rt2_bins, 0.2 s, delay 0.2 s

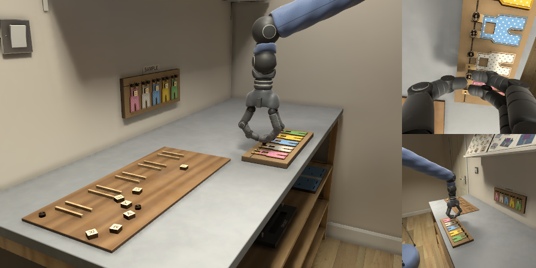R 728 -524 51, -1 0 -100, -99 -13 1, 4, tips 0 -15 159, 15 14 160, -15 9 159. Base. Camera 283 590 418, 50 -82 -28, -85 -52 1

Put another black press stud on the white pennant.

0 128 128 128 128 128 128 255 128 128 128 128 128 128 128 128 128 128 128 128
